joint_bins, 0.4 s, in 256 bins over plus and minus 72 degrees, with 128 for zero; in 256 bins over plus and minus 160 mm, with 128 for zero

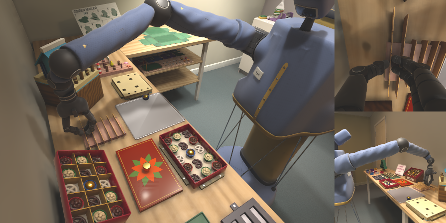R joints 110 4 -130 52 -74 42 -57, 991 -67 43, -7 0 -100, -97 -22 7, 4, tips 0 -13 175, 15 13 177, -15 14 177. Torso joints 498. Base. Camera 855 598 674, -26 -71 -65, -95 31 5

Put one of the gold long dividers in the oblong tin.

128 128 128 128 128 128 128 12 128 125 129 128 129 129 128 129 129 128 128 128 128
